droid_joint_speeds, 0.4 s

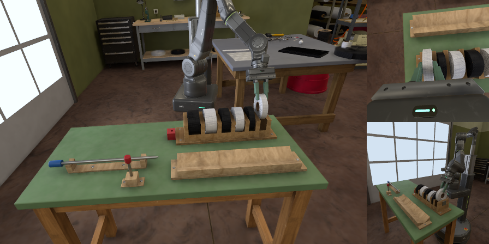R joints -56 27 100 -35 35 68, 453 356 176, 48 13 -87, 25 -97 0, 25. Torso joints 409. Base. Camera 1356 231 580, -83 -21 -51, -21 98 -5

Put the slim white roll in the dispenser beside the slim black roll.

[0.03, 0.16, 0.14, -0.31, -0.25, 0.34, 0.86, 0.000, 0.000, 0.000, 0.000]
